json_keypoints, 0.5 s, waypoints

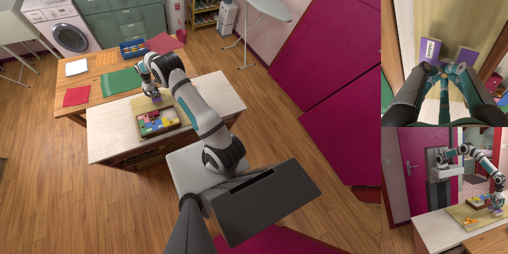R 716 171 77, 0 0 -100, -70 71 0, 9, tips 0 -13 145, 12 -4 145, 7 10 145, -8 10 145, -13 -4 145. Base. Camera 1 164 869, 39 -17 -90, -40 -92 0
{"arm": {"points": [716.1, 171.2, 196.5, 726.3, 160.8, 76.5, 705.6, 181.6, 76.5], "thumb": [0.0, -12.8, 145.0], "index": [11.8, -4.2, 144.9], "middle": [7.4, 10.2, 144.8], "ring": [-7.6, 10.1, 144.6], "little": [-12.5, -3.7, 144.9]}, "base": [0.0, 0.0, 0.000]}

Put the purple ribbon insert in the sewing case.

{"arm": {"points": [691.6, 159.4, 248.6, 695.4, 150.1, 128.6, 687.8, 168.6, 128.6], "thumb": [0.0, 4.2, 134.0], "index": [-12.2, 3.9, 126.9], "middle": [-6.6, -9.8, 127.8], "ring": [7.4, -9.9, 127.7], "little": [11.5, 3.2, 126.9]}, "base": [0.0, 0.2, 0.000]}
